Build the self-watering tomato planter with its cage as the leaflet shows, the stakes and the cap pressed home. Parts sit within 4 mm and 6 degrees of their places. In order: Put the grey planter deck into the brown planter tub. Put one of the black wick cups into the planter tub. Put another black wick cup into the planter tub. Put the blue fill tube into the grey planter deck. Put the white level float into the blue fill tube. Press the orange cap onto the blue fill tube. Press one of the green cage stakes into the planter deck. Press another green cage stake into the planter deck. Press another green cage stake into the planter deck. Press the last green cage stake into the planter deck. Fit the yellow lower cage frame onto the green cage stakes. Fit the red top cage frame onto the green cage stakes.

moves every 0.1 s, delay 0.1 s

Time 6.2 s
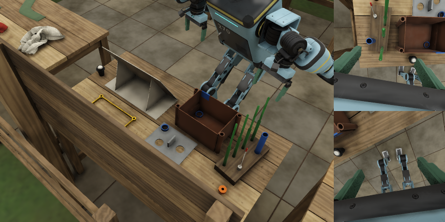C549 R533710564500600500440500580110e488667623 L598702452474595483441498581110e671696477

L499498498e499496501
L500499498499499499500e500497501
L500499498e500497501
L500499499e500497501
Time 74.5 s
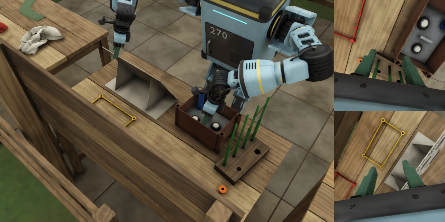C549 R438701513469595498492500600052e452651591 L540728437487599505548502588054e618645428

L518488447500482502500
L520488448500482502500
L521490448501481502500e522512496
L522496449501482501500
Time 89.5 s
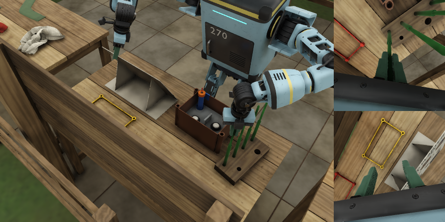C549 R438702513469595498492500600052e452651591 L564723415500600500600500493008e637650426

L492450510500501499500
L486451517500503500500
L480457525500504500500
L476462530500505500500e479477508
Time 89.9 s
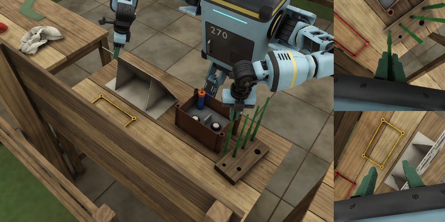C549 R438702514470595498492499600052e452651591 L561702421500600500600500490008e636641428

L472468535500506499500
L470473538500506500500
L469478539500506500500e468484510
L469481540500507500500e466483513
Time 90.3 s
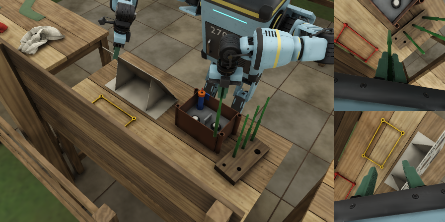C549 R438702514470595498492499600052e452651590 L548689436501600499598499482008e625632432

L467485542500507500500e464486514
L467489543500507500500e464489515
L467497544500507500500e461495515
L466500543500507500500e460496518
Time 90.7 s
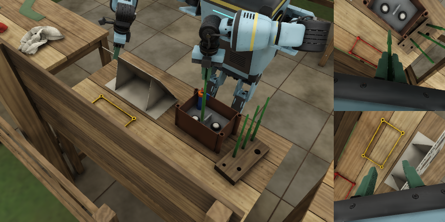C549 R438702514470595498492499600052e452651590 L534683454502600499596498472008e609626438

L467506543501507500500e460499519
L467508543501507500500e462500521
L469509541500507500500e462503522
L471509537500506500500e465505522
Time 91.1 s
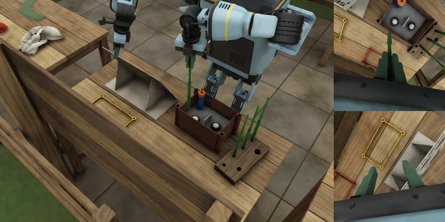C549 R438702513470595498492499600052e452651590 L522685470502600499593498463008e592625446

L480511527500504501500
L489511515500503501500
L496508505
hold
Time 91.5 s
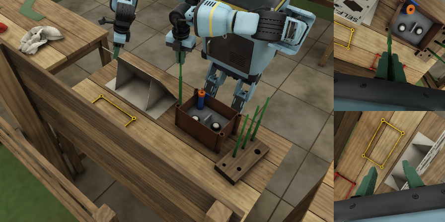C549 R438701514469595498492500600052e452651591 L512690483502600498590498456008e581628453

hold
hold
L498500502500500501500
L496501504500500502500
L497505504
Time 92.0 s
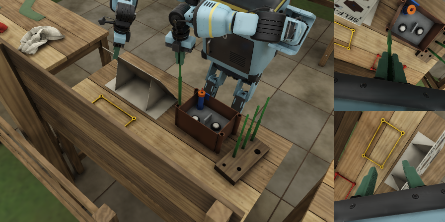C549 R438701514469595498492500600052e452651591 L512690483501600499590498456008e580628453

L499508502
L500509500
L500509500
L500510500
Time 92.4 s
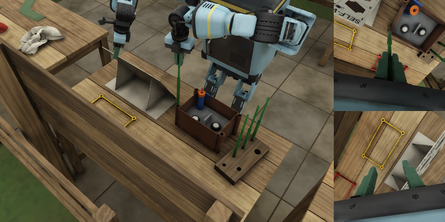C549 R438702513469595498492500600052e452651591 L511693484500600499590500456008e579629453

L500511500
L500516500e498503500
L500520500
L501518501
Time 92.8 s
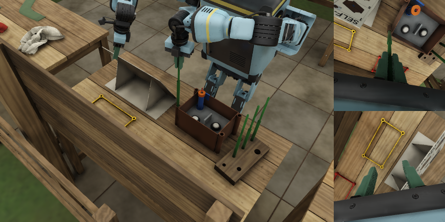C549 R438701513469595498492500600052e452651591 L511697484500600499590500456008e579631453

L501514500
L500511500
L500512500501500500500
L500513500
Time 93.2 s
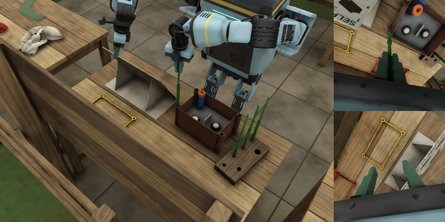C549 R438701514469595498492500600052e452651591 L511704484500600498590500456008e578634452

L500511500
L500507501
L500503501
L500502501
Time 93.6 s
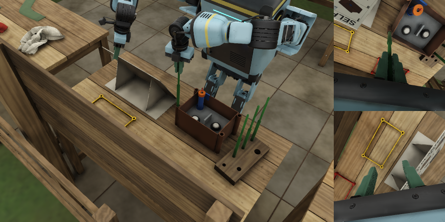C549 R438702514470595498492499600052e452651590 L511704484499600499590500456008e578634452

hold
hold
hold
L500500500500500500500
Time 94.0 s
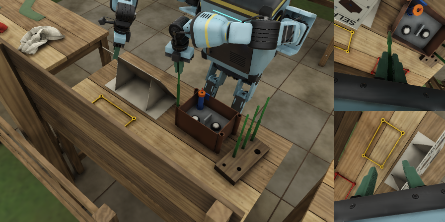C549 R438701513469595498492500600052e452651591 L511704484499600499590500456008e578634451

hold
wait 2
L500500500500500500516
hold
hold
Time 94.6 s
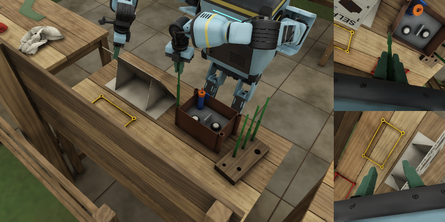C549 R438701513469595498492500600052e452651591 L511704484499600499590500456017e578634451

hold
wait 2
L500492500500500500506
L499482500
L499467500
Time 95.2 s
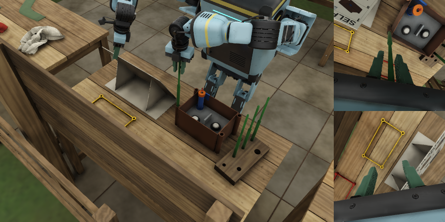C549 R438701513469595498492500600052e452651591 L511703484499600499590500456026e578634451

L500456499e506481507
L504453497500499499500e510478507
L509459493
L519478483500497500500
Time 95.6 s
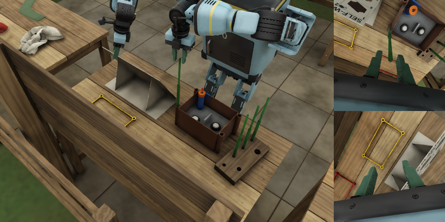C549 R438702513469595498492500600052e452651590 L511686483500600499590500457030e581626454

L530499472500494500500e532498477
L537512466500493500500e538500474
L540515465500493500500e541503474
L540517466501493499500e542507475
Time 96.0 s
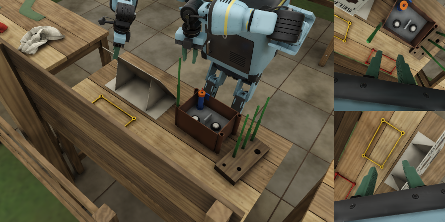C549 R438701513469595498492500600052e452651591 L523682473499600499593500463030e594624446

L540516466500493499500e543508478
L540518465500493500500e545510480
L540519465500493500500e543514482
L540516464500493499500e545512486
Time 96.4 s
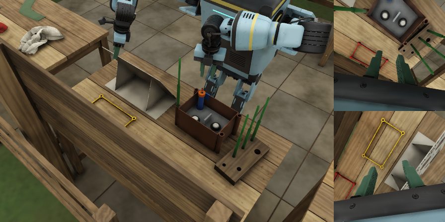C549 R438701514469595498492500600052e452651591 L538689460500600499596500472030e613628436

L541517464500493499500e544514489
L540517465500493499500e545516491
L540517466500493499500e543517494
L539517467500493499500e542519496
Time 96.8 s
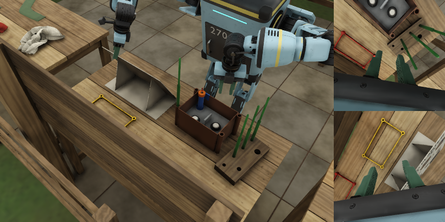C549 R438701513469595498492500600052e452651591 L558697443500600500599500484030e632634431

L536515468500494500500e539517499
L528511476500495500500
L519507484
L508503492499499499500
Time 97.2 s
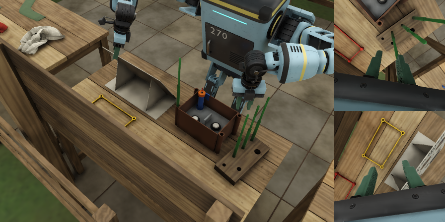C549 R438702513469595498492500600052e451651590 L572703431500600501600500492030e649641430

hold
hold
L500500500
L501501500
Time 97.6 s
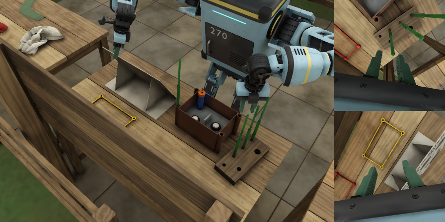C549 R438701514469595498492500600052e452651591 L575705429501600500600499494030e650642430

L502507500
L502515499
L503527498500499501500
L504536498e503513497
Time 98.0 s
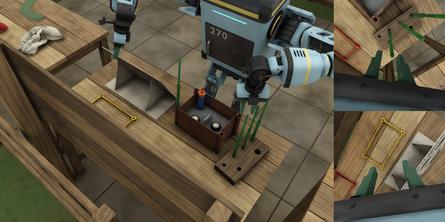C549 R438701514469595498492500600052e452651591 L576708428501600500600499494030e651644430

L505540499e500512497
L503538500
L501530500
L500519500
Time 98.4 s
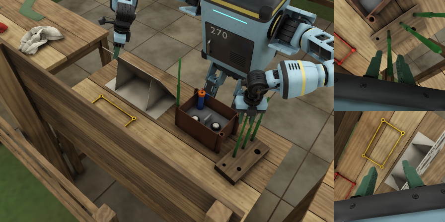C549 R438701513470595498492500600052e452651591 L577724428500600500600500495030e651650428

L500509500
hold
L500500500
hold
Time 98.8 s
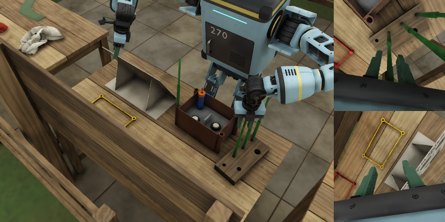C549 R438701513469595498492500600052e452651591 L577729428500600500600500495030e650652427

L500500500500500500470
L500500499
L500500498
hold
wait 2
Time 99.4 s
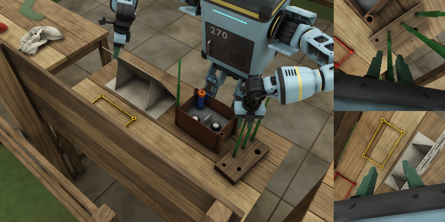C549 R438701513469595498492500600052e452651591 L577729427500600500600500495028e650652427

hold
L501500500
hold
hold
L501491500
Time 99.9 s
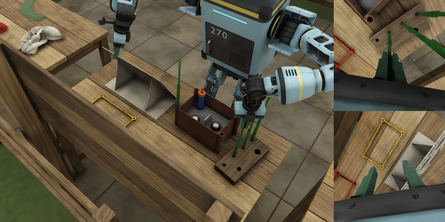C549 R438701513469595498492500600052e452651591 L577729427499600500600501495008e650652428

L501481500
L500467500
L500456500e504483505
L499449502e502480506
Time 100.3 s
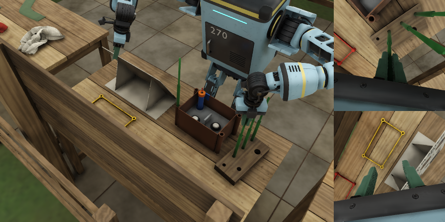C549 R438702513469595498492500600052e452651591 L578721427499600500600501494008e652650428

L497448506500501500500e500478507
L493448512500502500500
L490451518500502500500
L487456525500503499500
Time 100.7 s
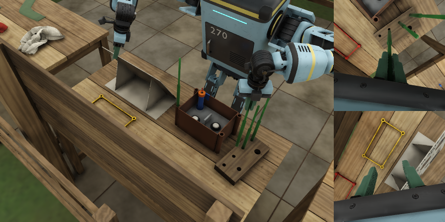C549 R438701513469595498492500600052e452651591 L576699430499600500600501493008e652640431

L485459530500504500500e483475508
L483464534500505500500e481474508
L481467538500505500500e478474509
L480471540500505500500e474474511
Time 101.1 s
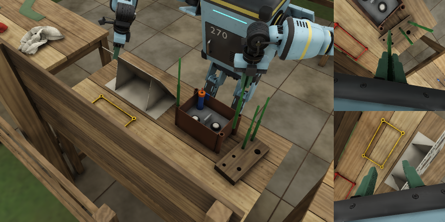C549 R438701513469595498492500600052e452651591 L570681443500600500599500487008e645630434

L479473541500505500500
L478476543500506500500
L477481546500506500500
L477489547500506500500e466480516
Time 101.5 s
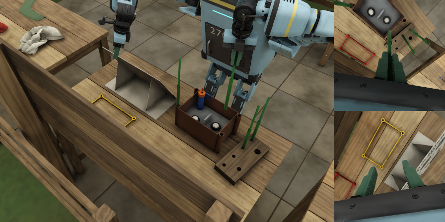C549 R438701513469595498492500600052e452651591 L561669460500600499598499479008e633620439

L477495547500506500500e466481518
L476502548501507500500e463485518
L476508548501507500500e462489518
L477514546500506500500e460493519
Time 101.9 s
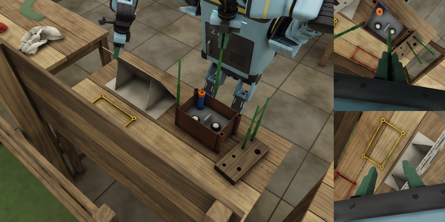C549 R438701514469595498492500600052e452651591 L551666481501600499595499470008e618612447

L478518545500506500500e460496520
L478520545501506500500e460498522
L480523543501506500500e461501522
L484531535500505501500e466505517
